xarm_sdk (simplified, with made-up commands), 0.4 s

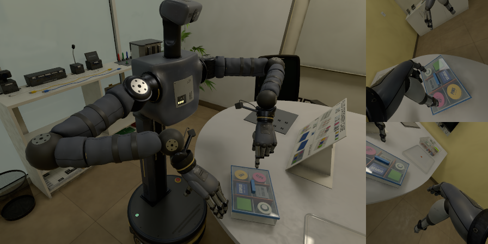R 440 -281 175, 0 0 -100, 97 26 0, 96, tips 15 -12 123, 21 106 124, 4 106 125, -13 107 122, -28 104 102. L 471 19 175, 0 0 -100, -51 86 0, 60, tips 15 4 125, 15 -97 125, 6 -44 74, -10 -41 64, -22 -40 58. Base. Camera 653 -647 705, -55 66 -52, 76 65 2
right.set_servo_cartesian([440.3, -280.9, 174.6, 179.9, 0.0, 105.0])
right.set_gripper_position(850)
right.move_thumb(14.9, -12.0, 123.1)
right.move_index(21.1, 105.6, 124.2)
right.move_middle(3.9, 106.3, 125.3)
right.move_ring(-12.5, 106.7, 121.6)
right.move_little(-28.1, 104.4, 102.2)
left.set_servo_cartesian([471.3, 19.2, 174.9, -180.0, 0.0, -149.6])
left.set_gripper_position(529)
left.move_thumb(14.9, 4.3, 124.6)
left.move_index(15.1, -97.2, 125.2)
left.move_middle(6.4, -43.7, 73.6)
left.move_ring(-9.9, -41.1, 64.1)
left.move_little(-21.8, -39.7, 57.7)
base.move(0.0, 0.0, 0.0)

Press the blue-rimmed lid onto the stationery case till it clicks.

right.set_servo_cartesian([440.1, -280.6, 174.9, 179.9, 0.1, 105.0])
left.set_servo_cartesian([423.2, 81.3, 211.0, -180.2, -0.2, -149.6])
left.set_gripper_position(533)
left.move_thumb(15.0, 4.2, 124.6)
left.move_index(15.1, -97.4, 125.2)
left.move_middle(6.4, -43.7, 73.8)
left.move_ring(-9.9, -39.9, 65.7)
left.move_little(-21.7, -39.8, 58.1)
base.move(-0.1, 0.0, 0.0)
